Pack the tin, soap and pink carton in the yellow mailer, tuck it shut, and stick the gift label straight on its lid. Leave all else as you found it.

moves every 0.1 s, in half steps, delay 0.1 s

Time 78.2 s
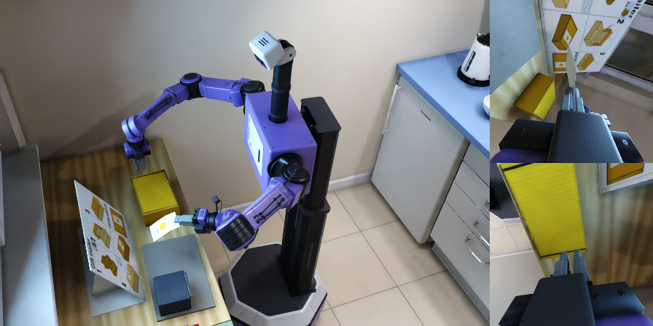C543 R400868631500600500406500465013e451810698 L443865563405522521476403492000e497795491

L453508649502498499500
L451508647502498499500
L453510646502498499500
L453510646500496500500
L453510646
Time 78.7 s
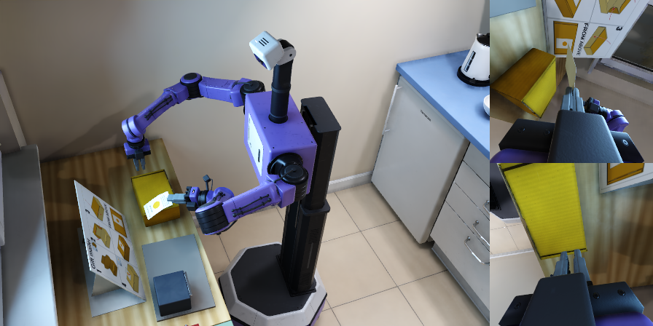C543 R400868631500600500406500465013e451810698 L432867594404522519476403491000e478806518

L451510647
L454508641502498499500e485550615
L468506603
L482504560
hold
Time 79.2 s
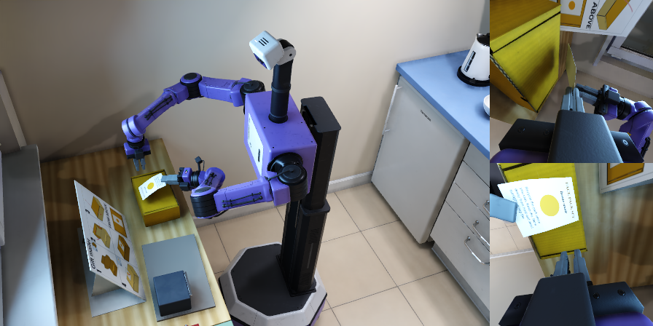C543 R400868631500600500406500465013e451810698 L423869619404522517476403490000e475814538

L497500507500500500500
hold
hold
L501512502
L500524500
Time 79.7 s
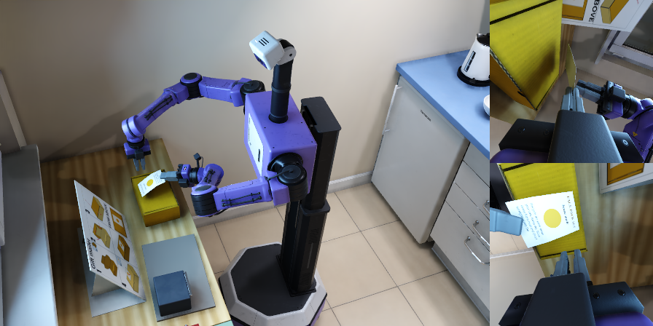C543 R400868631500600500406500465013e451810698 L423869621404522517476403490000e475815539

L502532499
R501500494 L502534499
R508510473500498500500 L504534502
R517522446e488516467 L507534503
R523536427500496500500e483524453 L509534503
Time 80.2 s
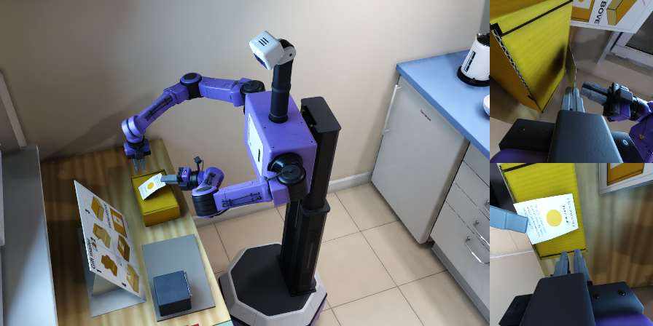C543 R401869629500600500407500464013e450811696 L423875621404522517476403490000e476818541

R526546420500496500500e485530448 L512534504
R523560427500496500500 L512536504
R521568438 L512534504
R514554460 L509526503
R509532477
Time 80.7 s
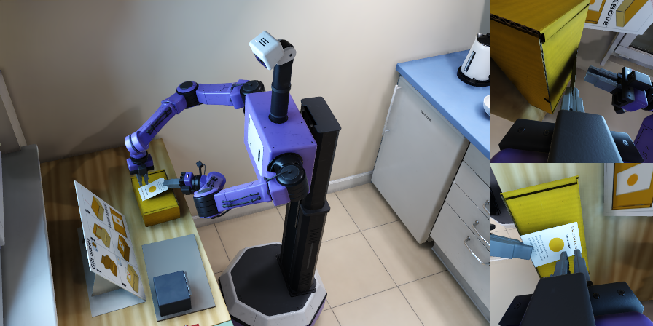C543 R405879616501600500407501462013e448816686 L425882622404522517476403490000e477822544

hold
hold
hold
hold
R500516500
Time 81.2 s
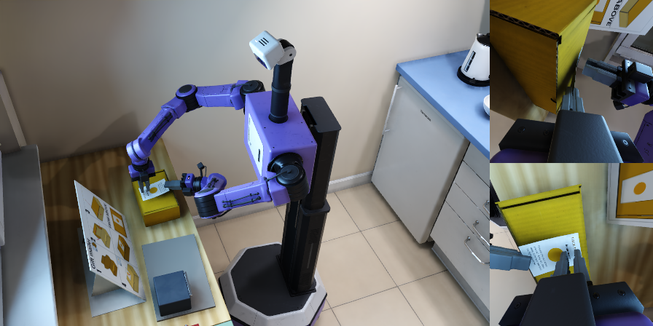C543 R406882614500600500408500462013e448817686 L426883622404522517476403490000e477823544

R500530500 L500500500500500500514
R500536500 L500498500
R500532500e505520497
R500522500 L502496499
R500514500 L506494498500500500504
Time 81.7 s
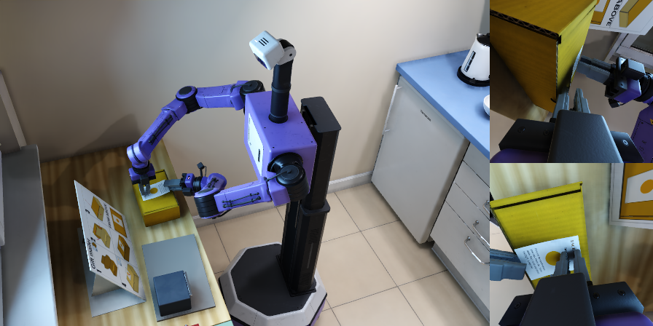C543 R406887614500600500408500462013e448819685 L426883622404522517476403490014e477823544

R500508500 L522490500
L540488500500500500504
R500506500 L558480490
R501502502 L570472475500500500504
R508488504 L577460456
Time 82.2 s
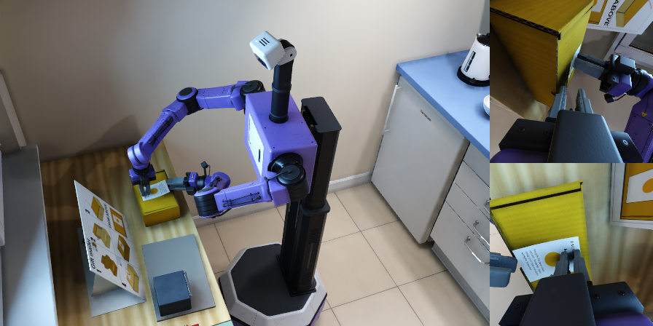C543 R406887614500600500407500462013e449820685 L432880622404522517476403490026e476820543

R517474508500500500523 L578452441500500500504
R543470517 L580448432e492452459
R564476525 L580448432
R572494529e520496552 L559460449
R563512526e520506542
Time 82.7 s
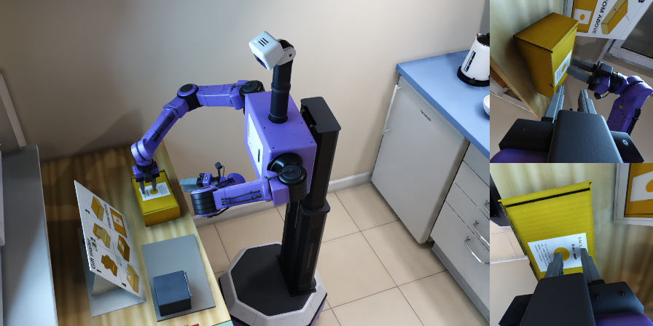C543 R412884616499600500408499462036e450817692 L448871610404522518476404490030e474811536

R543526517
R521532510
R509526503
R504516502
R503508501
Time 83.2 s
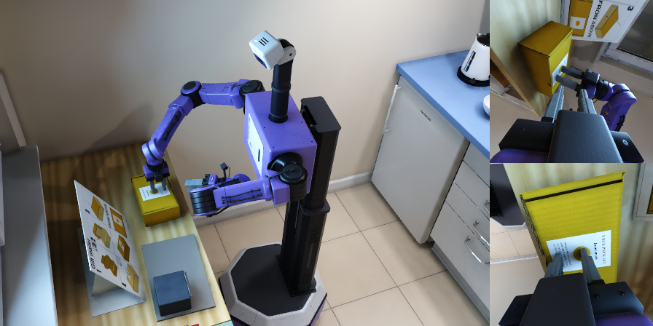C543 R419888619500600500407500462036e452819695 L450869608404522517476403490030e474810535

hold
hold
R503462501
R504418499501500497509e492466506
R512376497e491448511
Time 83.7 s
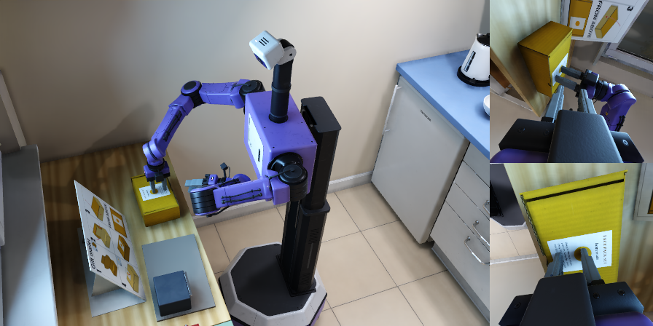C543 R419884619500600500407499462046e452817696 L450870608404522517476403490030e474810535

R527360494502500499514e491442511
R544358490
R553368489
R545406492
R528446496
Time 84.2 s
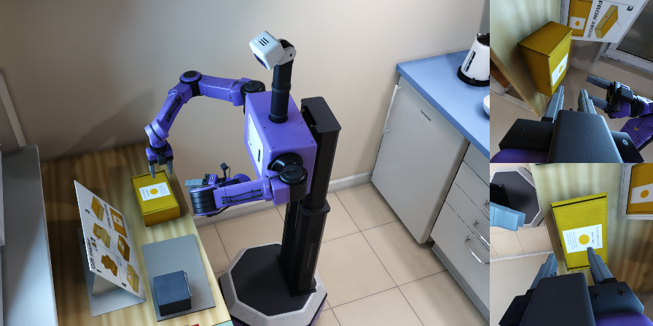C543 R426859618499600500407499462060e451806698 L450869608404522517476403490030e474810535

hold
hold
hold
hold
hold
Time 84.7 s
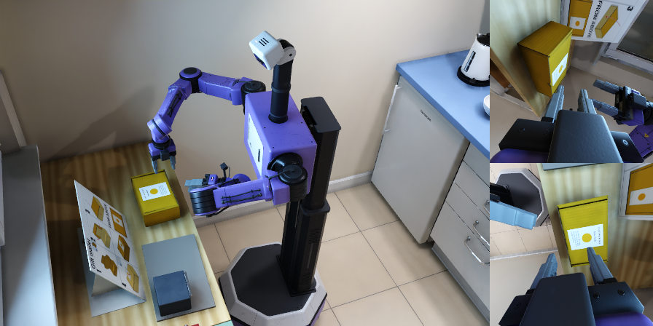C543 R428856618500600500407500462060e450804698 L450869608404522517476403490030e474810535

hold
hold
hold
hold
hold
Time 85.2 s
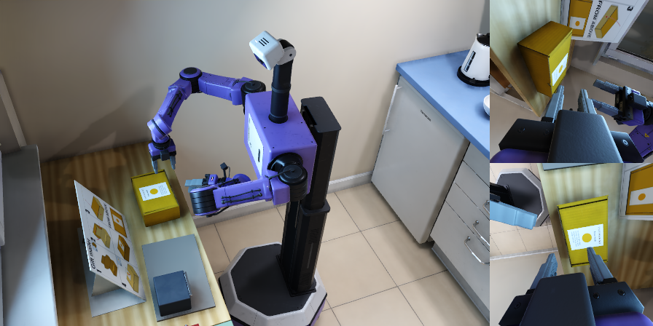C543 R428856618500600500407500462060e450804698 L450869608404522517476403490030e474810535

done
